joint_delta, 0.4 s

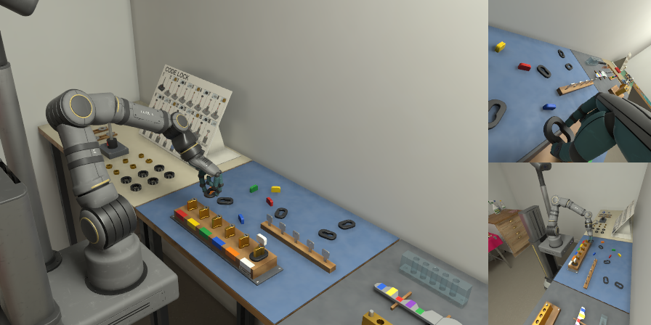R joints -100 31 -83 119 -7 55 92, 406 72 96, 1 1 -100, 36 -93 -1, 17, tips 13 18 104, 13 59 105, 5 38 53. Torso joints 513. Base. Camera -308 -900 823, 58 67 -47, 76 -65 1

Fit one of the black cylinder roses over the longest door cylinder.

R468524461540547599630485t502520494i503479494m500500501 B500500500
